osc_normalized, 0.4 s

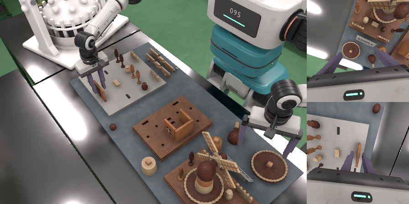R 606 -311 82, 0 0 -100, 100 -4 0, 34. L 380 360 181, 0 1 -100, 50 -86 -1, 128. Base. Camera 910 545 997, -36 -53 -77, -78 62 -6

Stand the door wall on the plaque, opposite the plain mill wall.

[0.000, 0.000, 0.000, 0.000, 0.000, 0.000, 0.91, 0.000, 0.000, 0.000, 0.000, 0.000, 0.000, -1.00, 0.000, 0.000, 0.000]
